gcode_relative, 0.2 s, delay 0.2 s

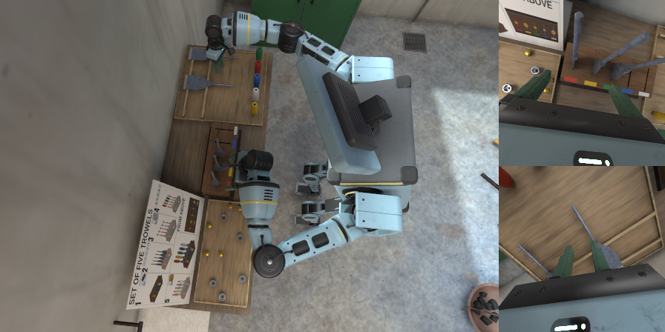R 628 -410 113, -6 19 -98, 31 94 16, 32. L 510 111 188, 50 0 -87, 0 -100 1, 110. Base. Camera 425 428 1282, 1 -31 -95, -99 -11 2

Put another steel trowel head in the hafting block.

T1 G91 G1 X6.4 Y-35.2 Z-5.3 A-4.7 B-4.5 C5.2 S32.3
